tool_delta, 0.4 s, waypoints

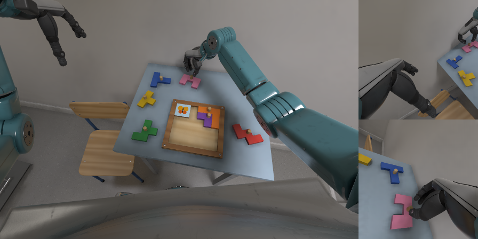R 56 482 517, -1 100 -1, -57 0 82, 24, tips 15 27 125, 21 67 125, 4 66 126. L -290 256 370, 0 100 0, -8 0 -100, 96, tips 15 12 123, 21 -106 124, 4 -106 125. Camera 540, 0 87 49, 100 0 0

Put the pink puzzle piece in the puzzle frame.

R499501511500499500501t500499500m500500500 L500500500
